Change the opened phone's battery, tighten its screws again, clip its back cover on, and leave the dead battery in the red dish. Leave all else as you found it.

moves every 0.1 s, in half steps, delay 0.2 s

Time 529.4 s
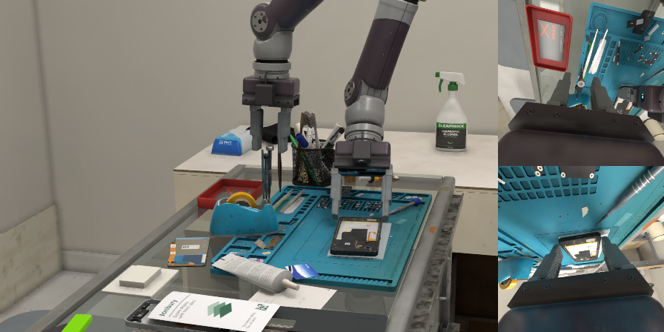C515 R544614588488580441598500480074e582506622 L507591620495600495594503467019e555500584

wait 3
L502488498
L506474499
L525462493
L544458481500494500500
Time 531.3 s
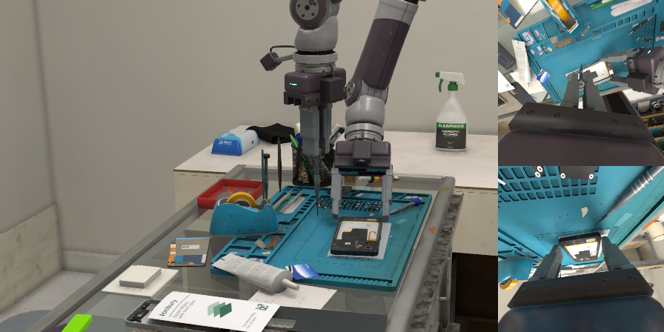C515 R544614588488580441598500480074e582506622 L526582569501600501569499573014e562466554

L513514469498484500500
L507520487498492500500
hold
hold
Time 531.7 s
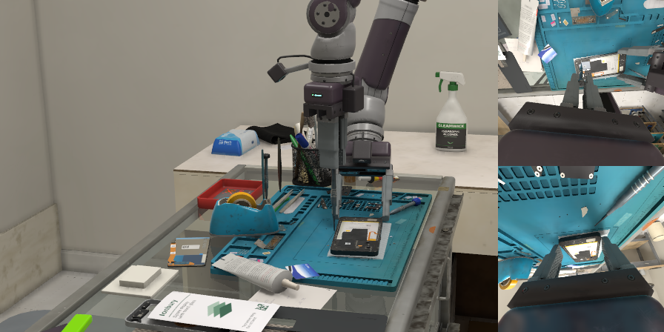C515 R544614588488580441598500480074e582506622 L530584559501600500554500584014e561466550

L502498500
hold
hold
hold
L502504504
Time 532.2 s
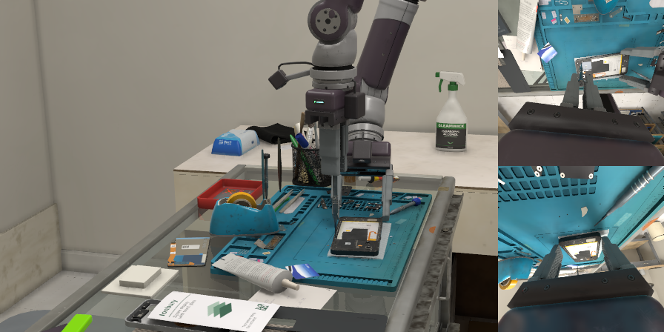C515 R544614588488580441598500480074e582506622 L530585559501600500553500585014e561466550

L501508506
L502508504
L500506502
hold
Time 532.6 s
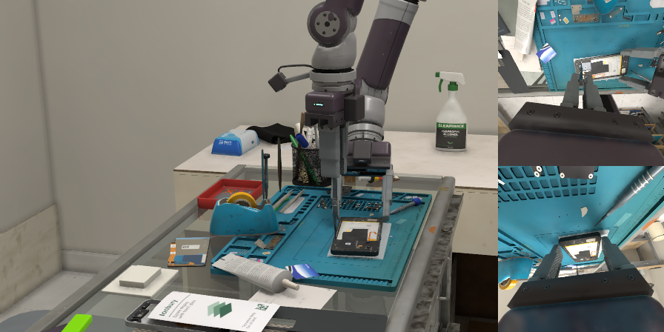C515 R544614588488580441598500480074e582506622 L530587560501600499553500585014e560467551

L502500500
hold
hold
hold
L502502500
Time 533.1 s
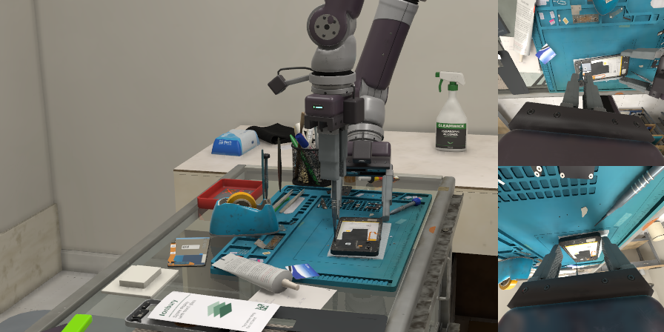C515 R544614588488580441598500480074e582506622 L530587560501600500553500585014e560468551

L502504500
L502504500
L502504500
hold
hold
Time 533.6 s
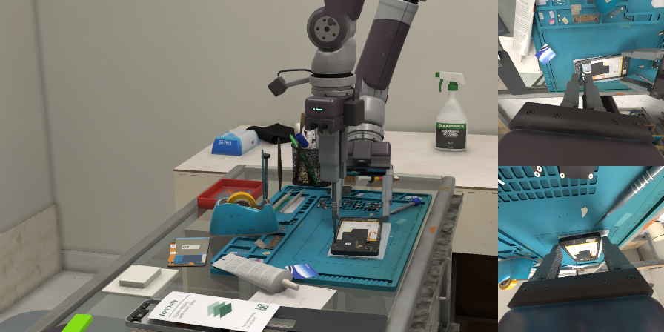C515 R544614588488580441598500480074e582506622 L530588560501600500553500585014e559469551

hold
L504500498500508500500
L504500500500546500500
L502502500500588500500
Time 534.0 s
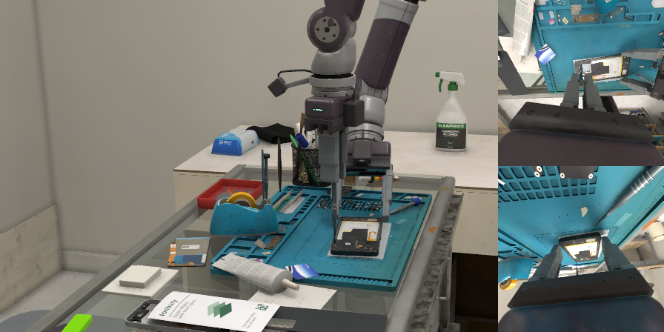C515 R544614588488580441598500480074e582506622 L530588560500600500555500584014e559468551

L502502500500610500500
L502500500500614500500
L502500500500616500500
L502502500500616500500
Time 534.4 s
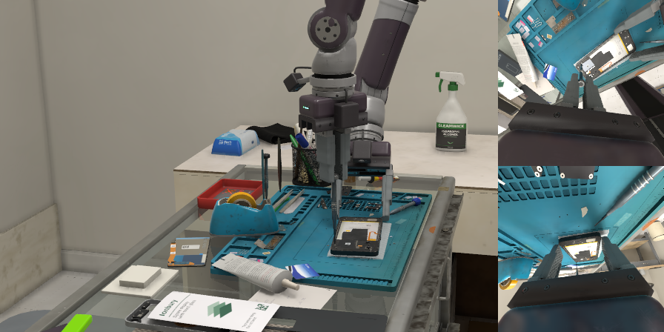C515 R544614588488580441598500480074e582506622 L530588560500600500596500527014e559468551

L504502500500616500500
L504500500500614500500
L504500500498614500500
L502502500498616500500
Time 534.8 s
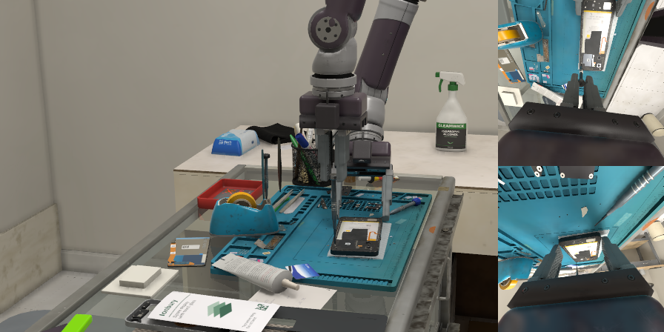C515 R544614588488580441598500480074e582506622 L530588560500600500585500447014e559468551

L504502500500616500500
L504500500500616500500
L504500500500614500500
L502502500500614498500
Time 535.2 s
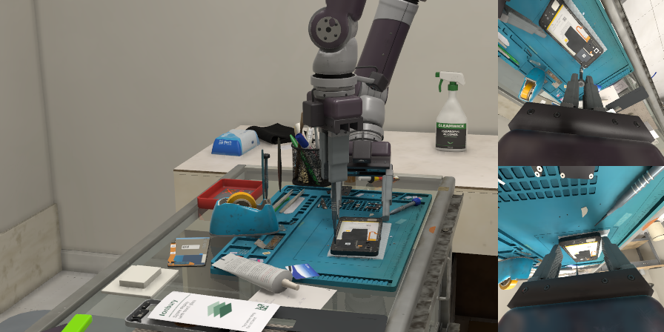C515 R544614588488580441598500480074e582506622 L531588560500600500507500400014e560468551

L502502498500616498500
L504500498500616500500
L504500498500614502500
L502502500500614500500
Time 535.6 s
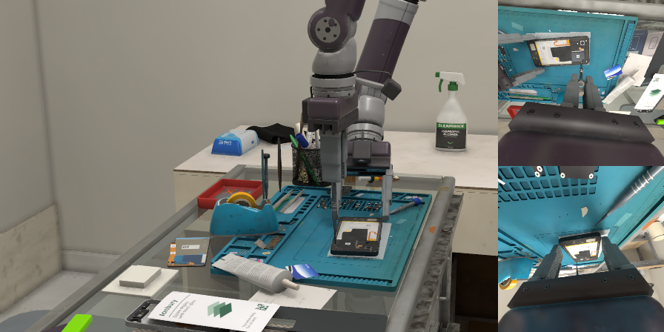C515 R544614588488580441598500480074e582506622 L531588560501600500438501421014e560469551

L502500500500616500500
L502500498500616500500
L502502498500616500500
L502500500500614500500
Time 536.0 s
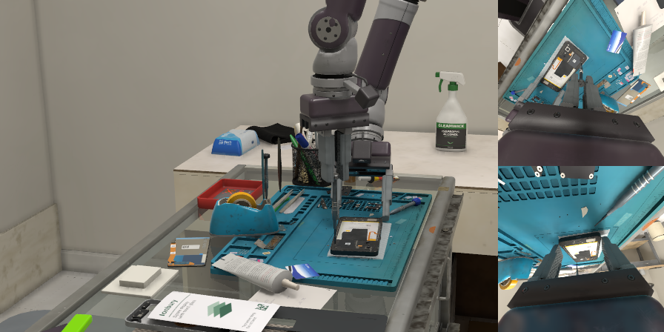C515 R544614588488580441598500480074e582506622 L531588560501600500400501493014e560469551

L500500500500614500500
L500502500500616500500
L500500500502614500500
L502500500502608502500
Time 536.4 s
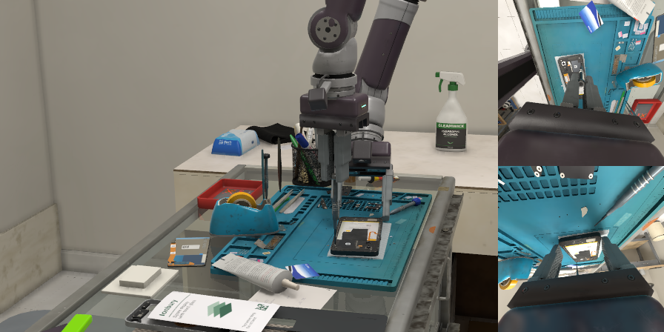C515 R544614588488580441598500480074e582506622 L531588560501600499428501569014e560469551

L502496500500570502500
L500492500500520500500
L500492500500458500500
L502496500500412500500
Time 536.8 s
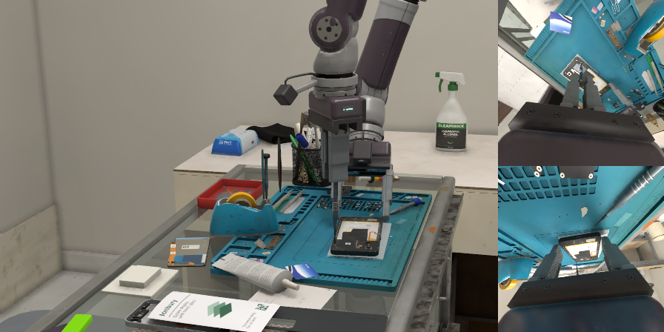C515 R544614588488580441598500480074e582506622 L531588560501600500469501595014e560468551

L504498502500390500500
L502498502500384500500
L502498500500386500500
L502498500498386500500
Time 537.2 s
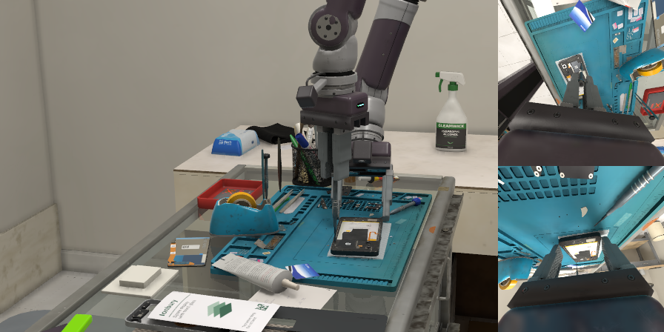C515 R544614587488580441598500480074e582506622 L531587560501600500414501551014e560468551

L504500500498386500500
L502500502500386500500
L502498502500386500500
L502498500500386500500
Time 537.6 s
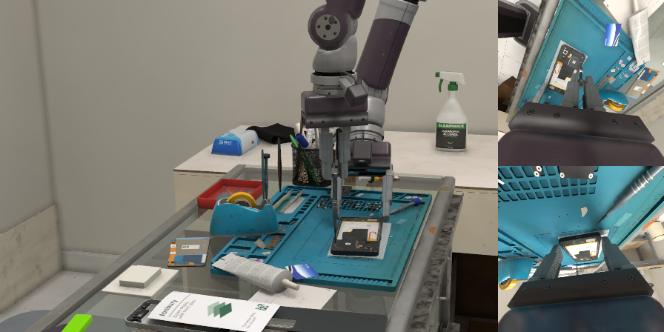C515 R544614587488580441598500480074e582506622 L531588560501600500404501471014e560468551

L502498500500384500500
L502498500500384500500
L502498502500386500500
L502498502500384500500
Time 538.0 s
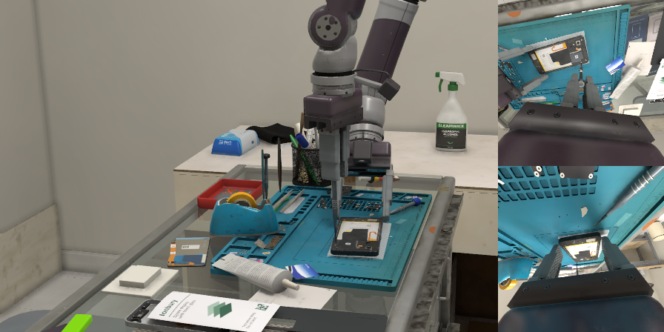C515 R544614587488580441598500480074e582506622 L530587560501600500457500410014e560468550

L502498500500384500500
L502498500498386500500
L502498500498386500500
L500498500500384502500
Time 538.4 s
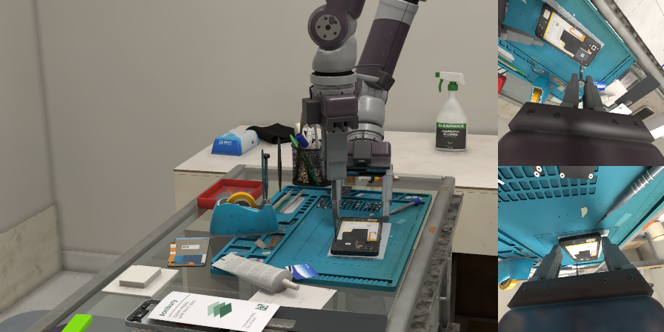C515 R544614587488580441598500480074e582506622 L530587560501600500547499412014e560468551

L500498500500386502500
L502498500500386502500
L502498500500386500500
L502498500500386500500
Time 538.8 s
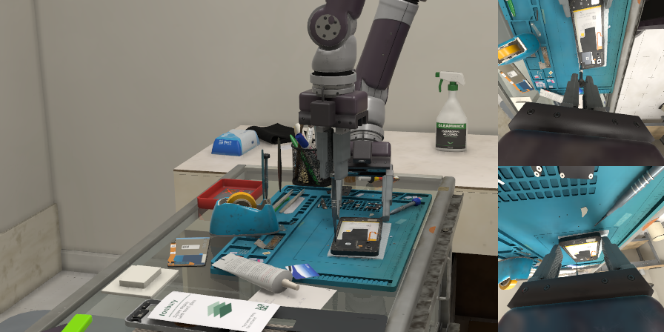C515 R544614587488580441598500480074e582506622 L530587560501600500594499466014e561468551

L502500500500384500500
L502500500500386502500
L502498500500386502500
L502498500500392500500
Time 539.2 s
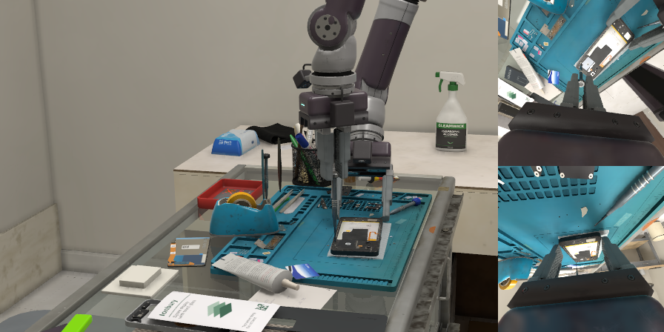C515 R544614587488580441598500480074e582506622 L530588560501600500588499547014e561468550

L502498500498430500500
L502500500498472500500
L502500500
hold
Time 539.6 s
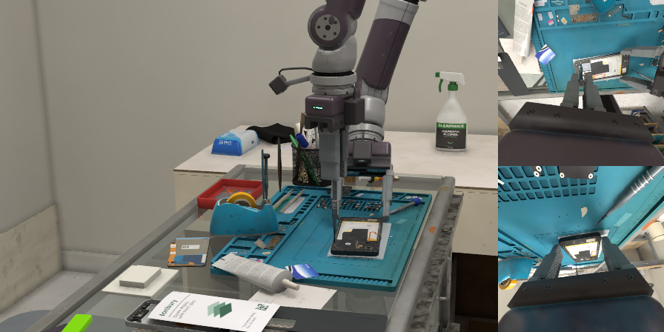C515 R544614587488580441598500480074e582506622 L530588560501600499554500584014e561469551

hold
L504500498
L504502498
L504504498
hold
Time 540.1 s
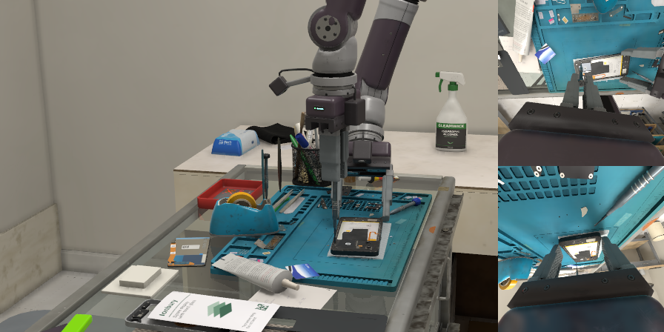C515 R544614587488580441598500480074e582506622 L531588560501600499554500584014e560469551

L502502500
L502502500500498500500
hold
hold
hold
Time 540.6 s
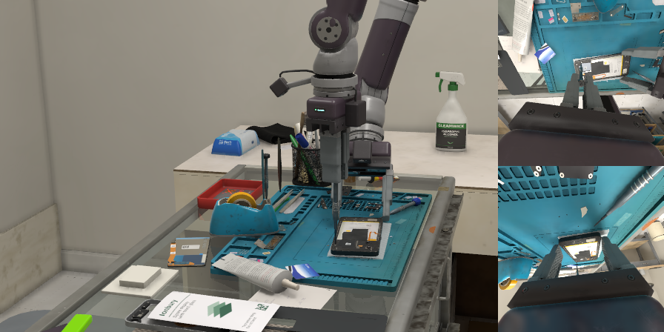C515 R544614587488580441598500480074e582506622 L531588560501600500553500585014e560469551

L502502500500508500500
L502502500500548500500
L502502500500590500500
L500502500500612500500
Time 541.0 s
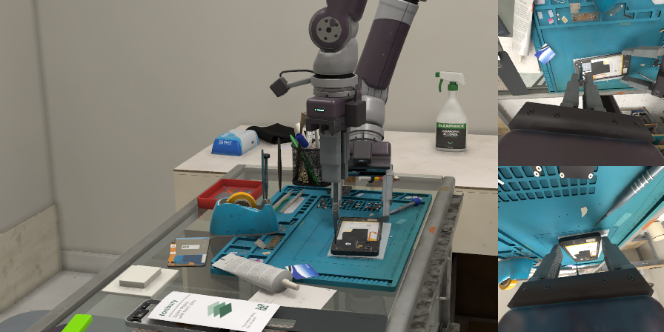C515 R544614587488580441598500480074e582506622 L531588560501600500563500577014e560469551

L500502500500614500500
L500502500500616498500
L502502502500616498500
L502502502500616500500
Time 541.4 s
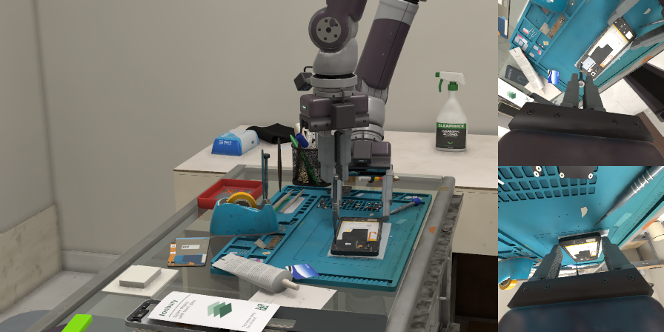C515 R544614587488580441598500480074e582506622 L530588560501600500600499507014e560469550

L502502500500618500500
L502502500500616500500
L502502500500616498500
L502502502500616498500
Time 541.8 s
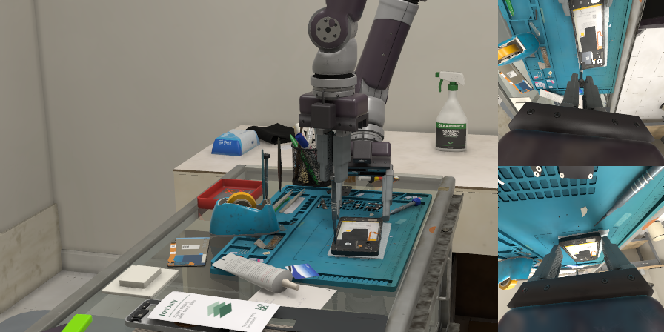C515 R544614587488580441598500480074e582506622 L530588560500600500572500431014e560469551

L502502500500616500500
L504502500500618500500
L504502500500618500500
L504502500500616500500
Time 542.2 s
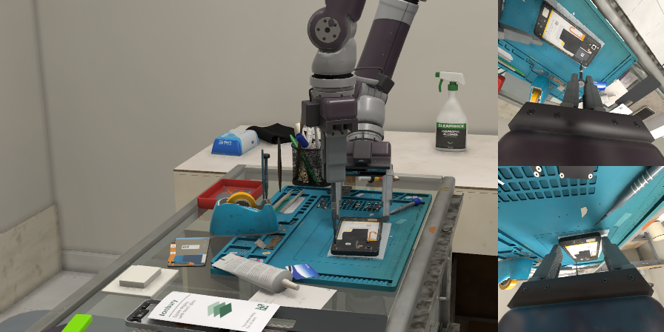C515 R544614587488580441598500480074e582506622 L530588560500600500497500400014e560469551

L504502500500616500500
L504502500498616500500
L502502500498618500500
L502502500500618500500
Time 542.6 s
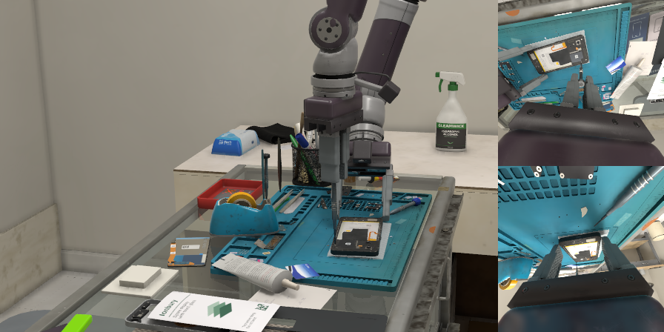C515 R544614587488580441598500480074e582506622 L530588560500600500424500435014e560469551

L502502498500616500500
L502502498500616500500
L502502498500614500500
L502502498500614500500
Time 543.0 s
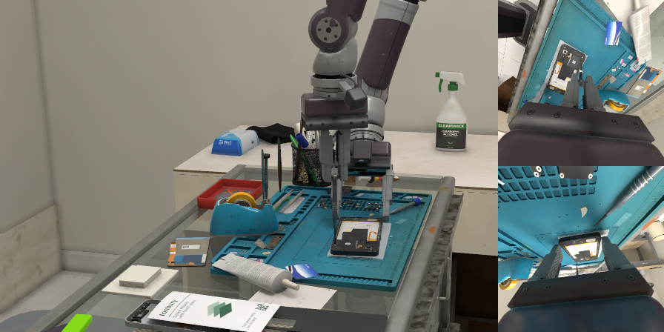C515 R544614588488580441598500480074e582506622 L530588560501600500401501514014e560469551

L502500498500616502500
L502500498500618502500
L504500500500610500500
L504496500500568500500
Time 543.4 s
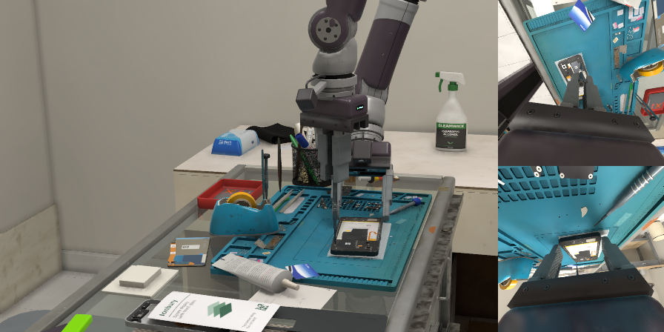C515 R544614588488580441598500480074e582506622 L531588560501600500444500583014e561469550

L502494500500520500500
L502494500500458500500
L502496500500410500500
L502498500500390500500
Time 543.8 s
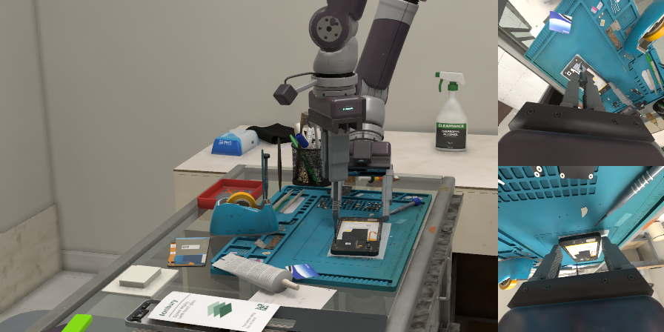C515 R544614587488580441598500480074e582506622 L531588560501600500459500591014e561469550

L502498502498386500500
L502498502498386500500
L502498500500386500500
L502498500500384500500
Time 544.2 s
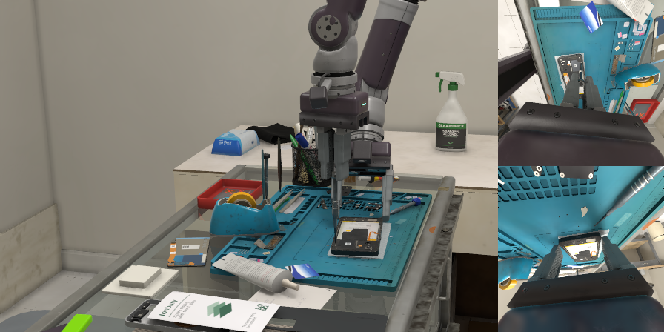C515 R544614587488580441598500480074e582506622 L531588560501600500406501533014e561469551

L502498500500386500500
L502498502500384500500
L500498500500386500500
L500498500500384500500
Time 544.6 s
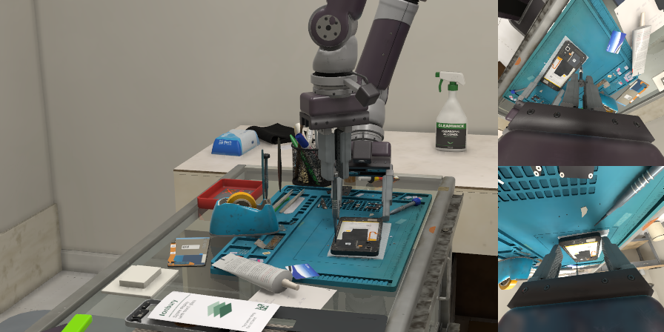C515 R544614587488580441598500480074e582506622 L531588560501600500412501452014e561469550

L502498500500384500500
L502498500500386500500
L502498500500386500500
L502498500500384500500
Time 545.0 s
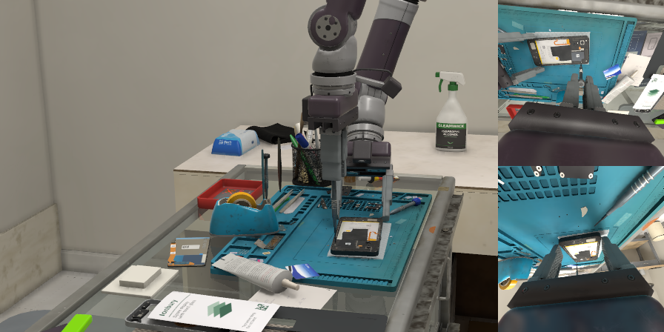C515 R544614587488580441598500480074e582506622 L530588560501600500476500403014e561469550

L502498500498384500500
L502498500498386500500
L500500500500386502500
L502500500500386502500
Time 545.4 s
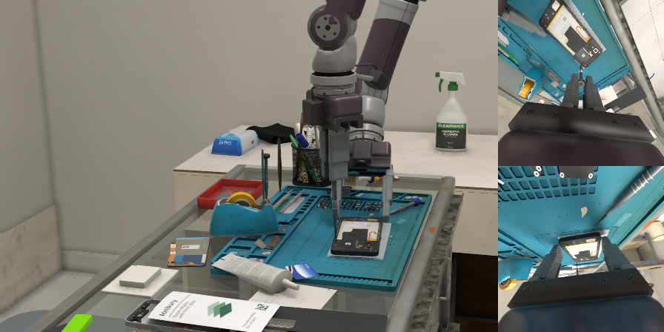C515 R544614587488580441598500480074e582506622 L530588560501600500557499418014e561469550

L502498500500386502500
L502498500500386500500
L502498500500386500500
L502498500500384500500
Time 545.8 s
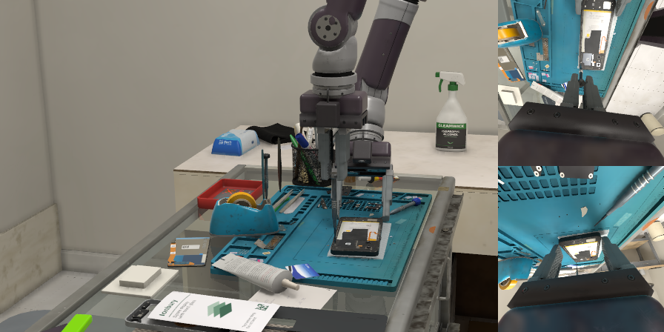C515 R544614587488580441598500480074e582506622 L530588560501600500599499486014e561469550

L502498500500384502500
L504498500500384502500
L504498500500394500500
L504500500500432500500
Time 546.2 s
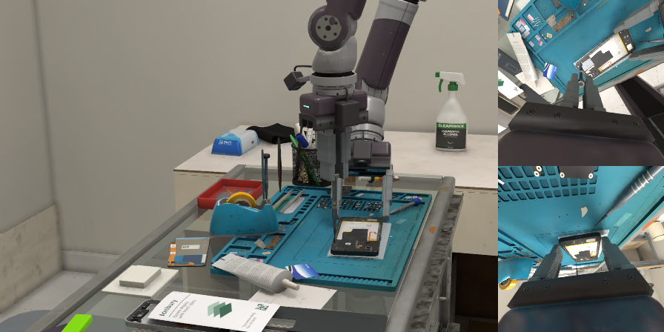C515 R544614587488580441598500480074e582506622 L530588560500600500577500564014e561469550

L502500500498474500500
hold
L502498502500500500500
hold
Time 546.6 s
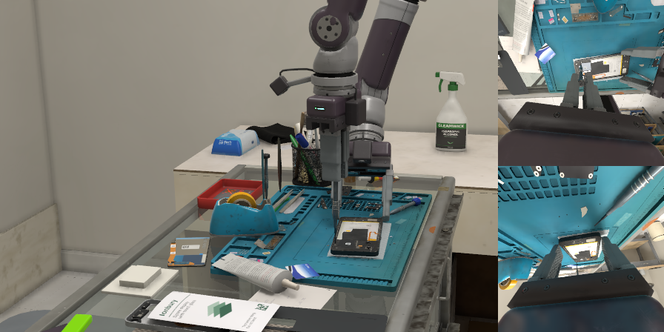C515 R544614587488580441598500480074e582506622 L531588560501600499554500584014e561469550

hold
hold
L502504500500498500500
L504510500500506500500
L504508500500546500500
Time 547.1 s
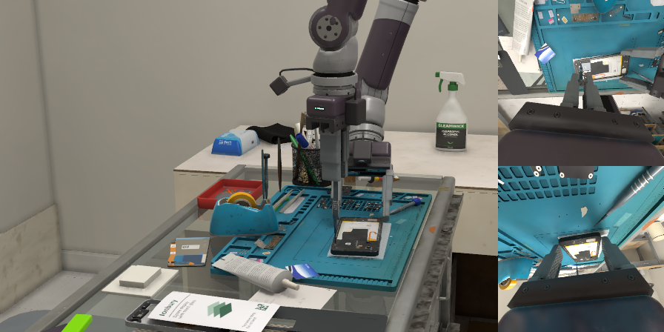C515 R544614587488580441598500480074e582506622 L531588560501600500553500585014e561469550

L502506500500590500500
L502506500500610500500
L502506498500614500500
L500506498500616500500
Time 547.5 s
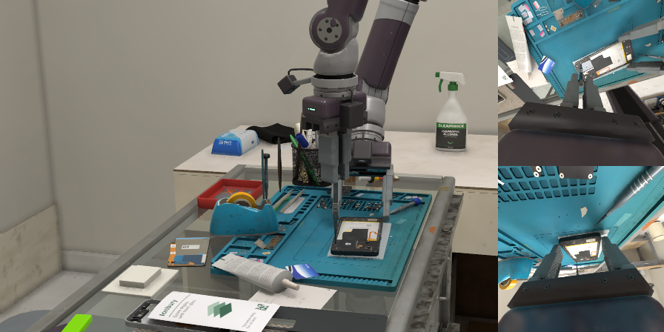C515 R544614588488580441598500480074e582506622 L531589560500600500588500547014e561470550

L500506500500618498500
L500506500500616500500
L502506500500616500500
L502504500500616500500
